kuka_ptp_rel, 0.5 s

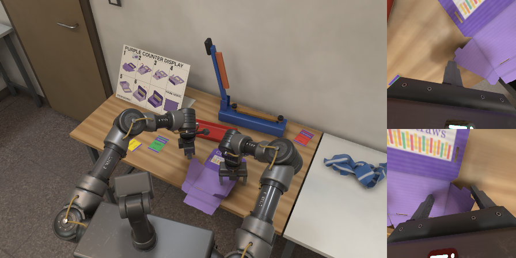R joints 108 15 -121 94 -66 14 155, 551 -157 16, 1 -5 -100, 22 -97 5, 89. L joints 109 -2 -126 66 -62 32 94, 617 63 46, 0 -1 -100, -92 -39 0, 0. Torso joints 606. Base. Camera -302 -271 1244, 66 22 -72, 29 -96 -3

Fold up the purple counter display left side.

R: GRIP(89.6)
L: PTP_REL {A1 -1.14, A2 5.59, A3 7.13, A4 2.23, A5 3.97, A6 1.64, A7 0.79}
L: GRIP(0.2)
